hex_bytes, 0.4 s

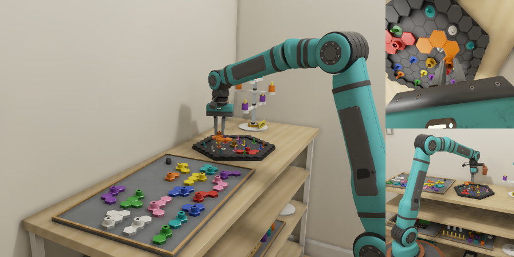R 115 436 1551, 0 100 1, -98 0 18, 17. Camera 511, 0 26 97, 100 0 0

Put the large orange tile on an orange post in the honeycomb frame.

8087FF926800800800FFF
